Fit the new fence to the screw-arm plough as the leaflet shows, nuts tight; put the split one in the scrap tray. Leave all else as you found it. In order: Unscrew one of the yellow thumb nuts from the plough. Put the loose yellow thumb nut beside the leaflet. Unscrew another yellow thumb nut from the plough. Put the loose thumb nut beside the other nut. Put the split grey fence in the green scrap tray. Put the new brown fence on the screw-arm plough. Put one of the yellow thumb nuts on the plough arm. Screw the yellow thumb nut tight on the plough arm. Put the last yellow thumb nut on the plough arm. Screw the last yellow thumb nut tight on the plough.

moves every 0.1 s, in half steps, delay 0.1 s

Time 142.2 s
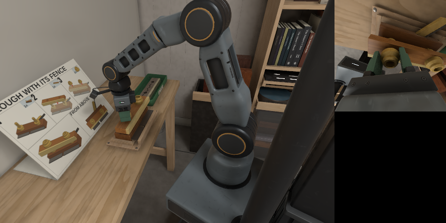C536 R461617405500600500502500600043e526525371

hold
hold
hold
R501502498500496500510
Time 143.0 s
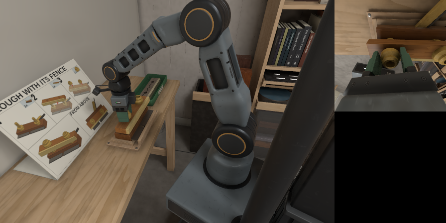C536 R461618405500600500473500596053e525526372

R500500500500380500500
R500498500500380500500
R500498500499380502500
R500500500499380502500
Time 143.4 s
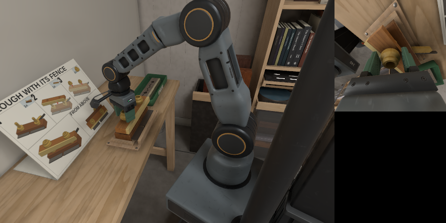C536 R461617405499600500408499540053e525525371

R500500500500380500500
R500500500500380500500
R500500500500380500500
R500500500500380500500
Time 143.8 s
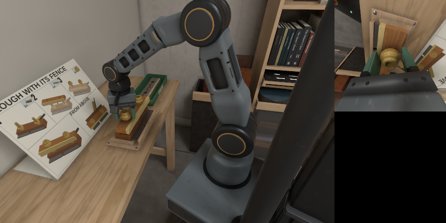C536 R461617405499600500407499463053e526525371

R500500500498380499500
R500500500498380499500
R500500500500380500500
R500500500500378500500
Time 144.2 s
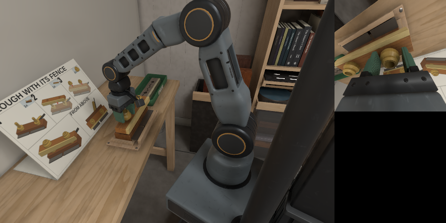C536 R461617405500600500470500405053e525525371

R500498500500378500500
R500500500500380500500
R500500500500380500500
R500500500500380500500
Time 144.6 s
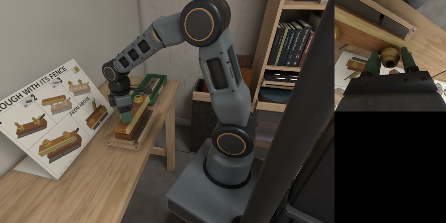C536 R461617405500600500565500424053e525525371

R500500500500380500500
R502500501500380500500
R500498500500380500500
R500498500498380499500
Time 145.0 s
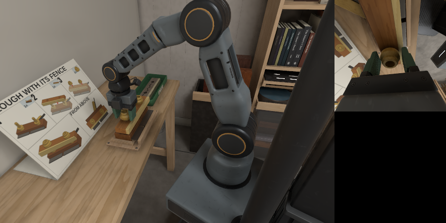C536 R461617405500600500600500492053e526525371

R500500500498380499500
R499500502499380502500
R500500500499388502500
R500500500500430500500
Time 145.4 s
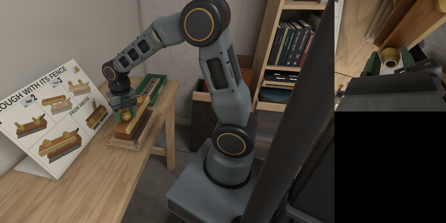C536 R461617405500600500565500576053e525525371

R500500500500474500500
hold
hold
R500500500500506500477
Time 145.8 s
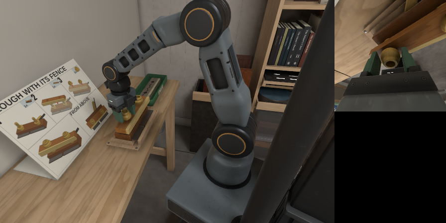C536 R461617405500600500562500579053e525525371

R500500500500516500500
R500500500500554500500
R500500500500596500500
R500500500500618500500
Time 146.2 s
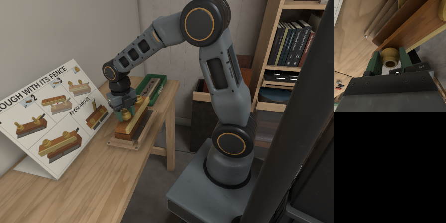C536 R461617405500600500592500539042e526525371

R500500500501622498500
R500500500501622498500
R500500500500620500500
R500500500500620500500
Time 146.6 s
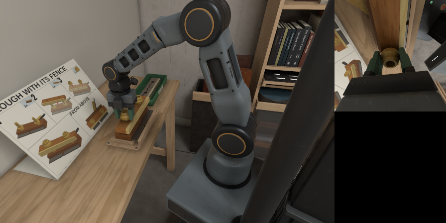C536 R461617405499600500588500453042e525525371

R500500500501620498500
R500500500501620498500
R500500500500622500500
R500500500500622500500
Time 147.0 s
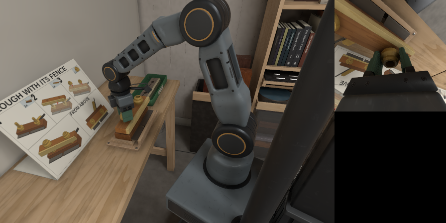C536 R461617405500600500518500402042e525525371

R500502500500622500500
R500502500500620500500
R500502500500620500500
R500502500500620500500
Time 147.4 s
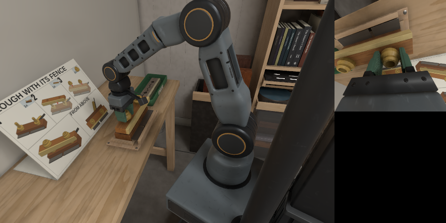C536 R461618405500600500443500418042e525525372

R500502500501622498500
R500502500501622498500
R500502500501620498500
R500502500501620498500
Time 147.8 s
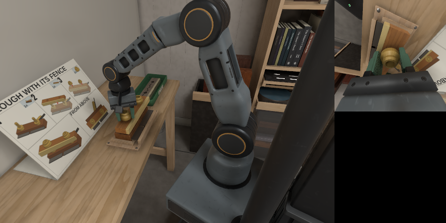C536 R461618405500600500400500493042e525526372

R500502500501620498500
R500502500501622498500
R500502500501622498500
R500502500501620498500
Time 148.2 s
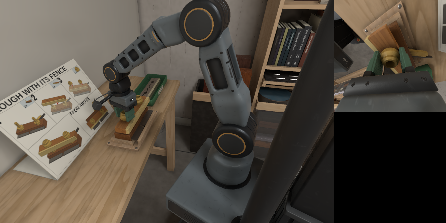C536 R461618405499600500433500574042e525526372

R500502500500620500500
R500502500500620500500
R500502500500612500500
R500500500500572500500
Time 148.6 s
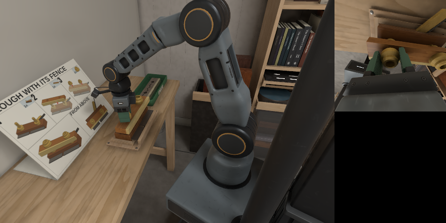C536 R461618405500600500513500599042e525526372

R500500500500528500500
hold
hold
R500500500500496500510
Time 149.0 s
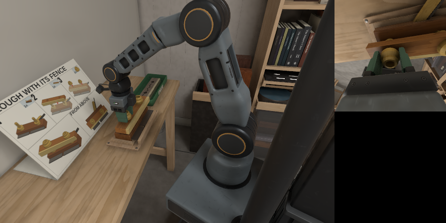C536 R461618405500600500524500597042e525526372

R500500500500484500500
R500500500500444500500
R500500500500404500500
R500500500500384500500
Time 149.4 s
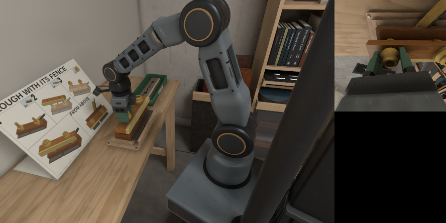C536 R461618405500600500486500599052e525526372

R500500500500378500500
R500500500498378499500
R500500500498380499500
R500500500500380500500
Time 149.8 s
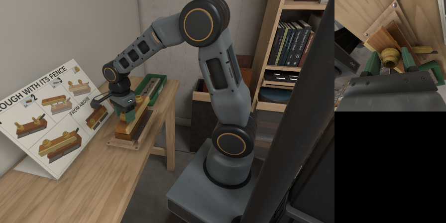C536 R461618405500600500414500551052e525526372

R500500500500380500500
R500500500500380500500
R500500500498378499500
R500500500498378499500
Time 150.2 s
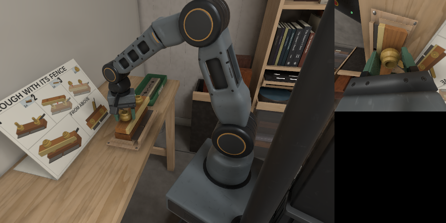C536 R461618405500600500411500454052e525526372

R500500500499380502500
R500500500499380502500
R500500500500378500500
R500500500500380500500
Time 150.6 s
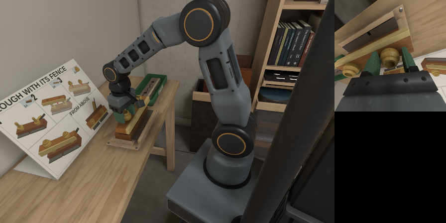C536 R461618405500600500470500405052e525526372

R500500500500380500500
R502500501500380500500
R500500500500378500500
R500500500500380500500
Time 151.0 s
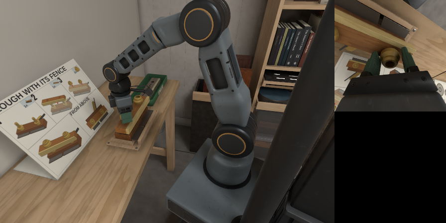C536 R461618405500600500564500424052e525526372

R500500500500380500500
R500500500500380500500
R500500500500378500500
R500500500500378500500
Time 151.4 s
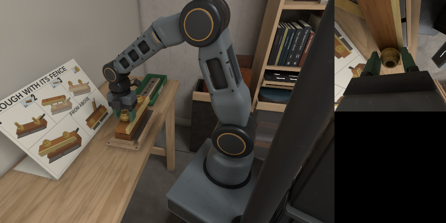C536 R461618405500600500600500503052e525526372

R500500500500380500500
R500500500498380499500
R500500500498388499500
R500500500500430500500
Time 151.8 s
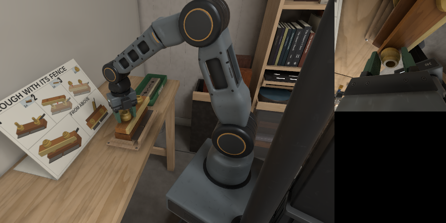C536 R461618405500600500570500571052e525526372

R500498500500474500500
hold
hold
R502500501500506500478
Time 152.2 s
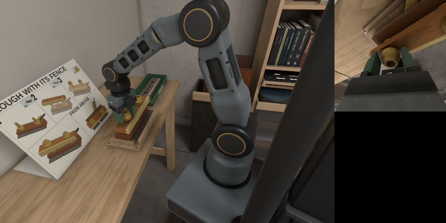C536 R461618405500600500562500579052e525526372

R500500500500516500500
R500500500502556501500
R500502500502596501500
R500502500500616500500
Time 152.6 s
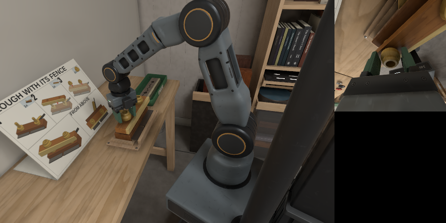C536 R461618405500600500592500539044e525526371

R500502500500620500500
R500502500500620500500
R500502500500622500500
R500502500500622500500
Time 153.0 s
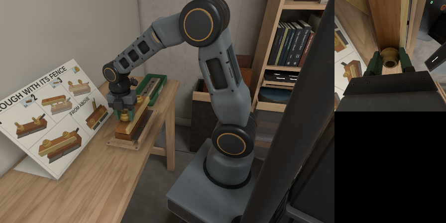C536 R461618405500600500593500462042e525526372

R500502500500620500500
R500502500500620500500
R500502500500622500500
R500502500500622500500
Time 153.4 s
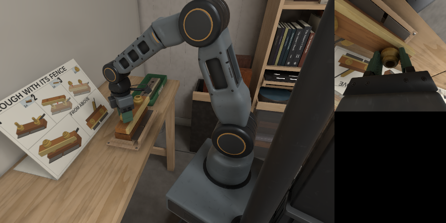C536 R461618405499600500529500404042e525526372

R500502500501620498500
R501502498501620498500
R501502498500622500500
R501502498500622500500
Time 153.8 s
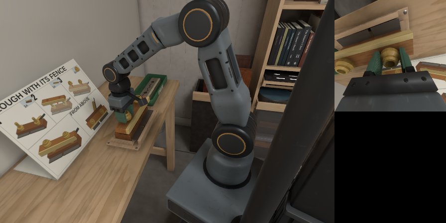C536 R461619405500600500443499418042e525526372

R501502498501620498500
R501502498501620498500
R501502498501620498500
R501502498501620498500
